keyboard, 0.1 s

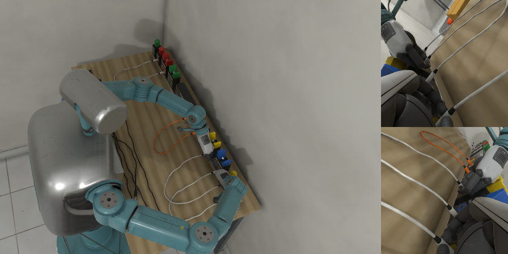R 285 1243 617, 21 98 6, -32 1 95, 0, tips 17 37 105, 19 55 109, 6 45 62. L 217 1243 770, 19 98 11, -47 -1 88, 0, tips 18 -37 106, 19 -55 109, 7 -45 62. Base. Camera 1295, 9 80 60, 99 -11 0

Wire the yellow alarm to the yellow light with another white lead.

R> w1
